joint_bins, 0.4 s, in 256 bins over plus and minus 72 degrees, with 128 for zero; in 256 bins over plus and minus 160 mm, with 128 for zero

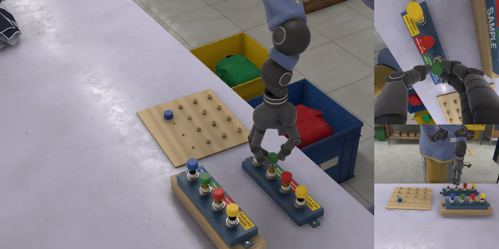R joints -24 133 13 120 -54 25 -154, 617 -470 1011, 0 1 -100, 45 -89 -1, 19, tips 0 -23 176, 15 18 178, -15 18 178. Torso joints 625. Base. Camera 1848 -162 2124, -71 -32 -62, -38 92 -4

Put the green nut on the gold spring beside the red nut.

126 128 128 128 129 126 128 7 128 128 128 128 128 128 128 128 128 128 128 128 128
